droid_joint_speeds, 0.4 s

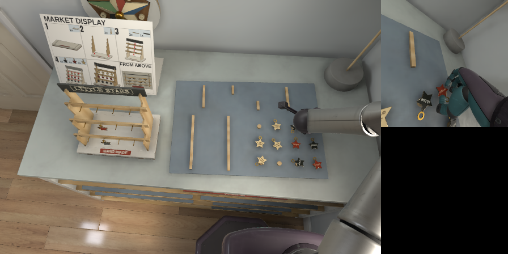R joints 30 77 26 92 56 -47 -56, 558 -163 15, -11 -15 -98, 77 -64 1, 15, tips 18 26 107, 17 68 108, 6 44 74, -10 40 66, -21 39 60. Torso joints 897. Base. Camera 122 230 988, 38 7 -92, 9 -100 -4

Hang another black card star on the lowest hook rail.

[0.00, 0.00, 0.00, 0.00, 0.00, 0.00, 0.00, 0.85, 0.000, 0.000, 0.000, 0.000, 0.000, 0.000, 0.000, 0.000, 0.000, 0.000, 0.000, 0.000, 0.000, 0.000, 0.000, 0.000, 0.000, 0.000, 0.000]
